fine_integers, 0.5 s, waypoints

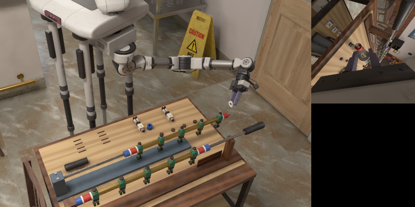R 798 242 171, 22 -79 -58, 68 -30 67, 33. Base. Camera 1338 -1047 1371, -47 57 -68, 75 66 4
79787,24219,17094,19834,9302,-1949,3252,0,0,0

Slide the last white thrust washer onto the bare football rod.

81660,25665,12635,19003,8906,-2226,47,4,-7,0
